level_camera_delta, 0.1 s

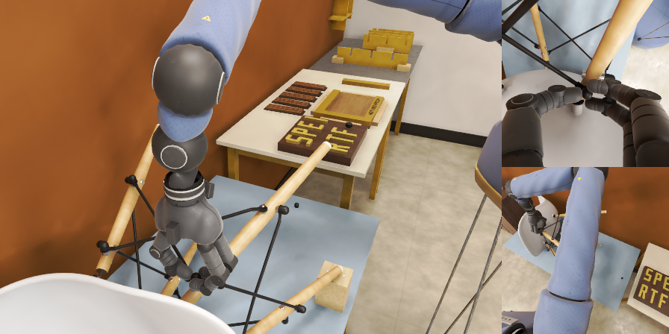R -98 519 484, 0 100 -1, 92 -1 -39, 4, tips 0 -16 158, 15 11 160, -15 10 160. Base. Camera 889, 0 51 86, 100 0 0

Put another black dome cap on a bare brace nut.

R500500500500500500503t500498500i500502500m500502500 B500500500
